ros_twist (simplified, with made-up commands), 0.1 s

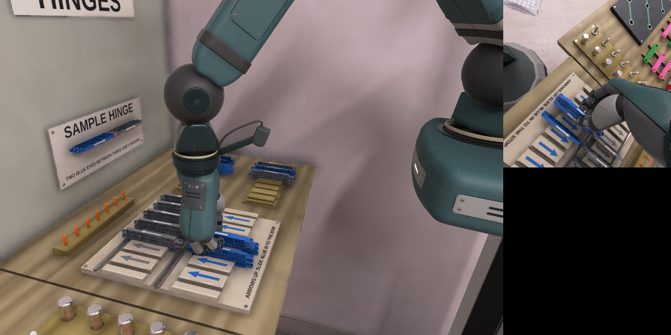R 434 245 87, 9 -60 -80, -13 79 -60, 4, tips 15 37 125, 24 56 125, 6 56 125. Base. Camera 215 647 414, 34 -85 -41, -92 -39 4

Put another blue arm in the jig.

twist: {linear: {x: -0.010, y: 0.112, z: -0.063}, angular: {x: 0.00, y: 0.00, z: 0.00}}
gripper: {position: 0.000}
thumb: {thumb_x: 0.000, thumb_y: 0.000, thumb_z: 0.000}
index: {index_x: 0.000, index_y: 0.000, index_z: 0.000}
middle: {middle_x: 0.000, middle_y: 0.000, middle_z: 0.000}
cmd_vel: {linear: {x: 0.000, y: 0.000}, angular: {z: 0.00}}
